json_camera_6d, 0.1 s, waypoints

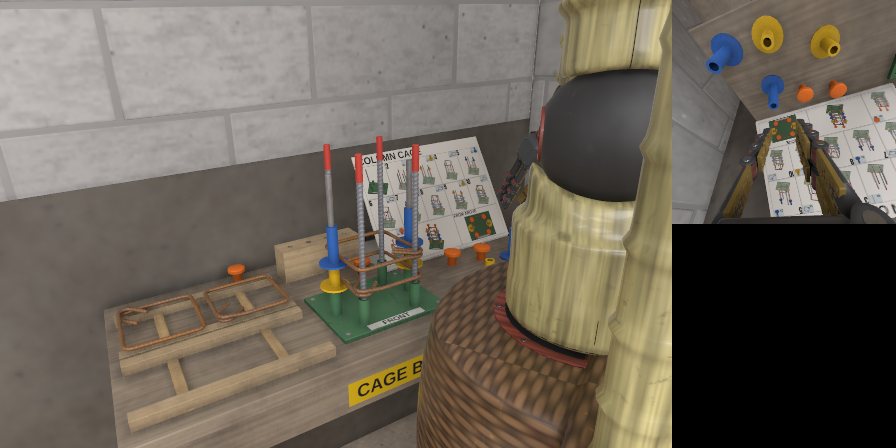R 432 -67 1112, -12 63 77, -98 6 -21, 38. Base. Camera 518, -5 -94 -35
{"arm": {"position": [0.432, -0.067, 1.112], "rotation": [0.179, 0.777, -0.603, -0.976, 0.064, -0.207], "gripper": 0.038}, "base": [0.000, 0.000, 0.000]}

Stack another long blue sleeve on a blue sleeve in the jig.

{"arm": {"position": [0.450, -0.025, 1.139], "rotation": [0.273, 0.796, -0.540, -0.953, 0.147, -0.265], "gripper": 0.038}, "base": [0.000, -0.001, 0.000]}
